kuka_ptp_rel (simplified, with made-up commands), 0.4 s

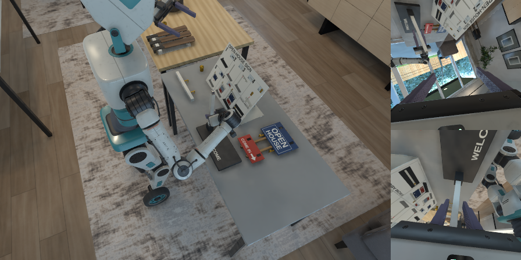R joints 11 45 -4 108 -90 91 118, 401 -209 161, 4 71 -71, -100 6 0, 42. L joints 32 55 1 137 -85 58 -13, 414 114 501, 51 -84 -19, 85 47 23, 128. Torso joints 384. Base. Camera -29 -874 1190, 25 50 -83, 89 -45 0

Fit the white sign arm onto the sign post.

R: PTP_REL {A1 -0.28, A2 3.89, A3 6.21, A4 0.32, A5 5.33, A6 4.20, A7 0.21}
L: PTP_REL {A1 -9.94, A2 -0.18, A3 3.93, A4 -3.26, A5 6.08, A6 3.47, A7 -13.08}
L: GRIP(118.4)
SET_torso({t1 -0.9})
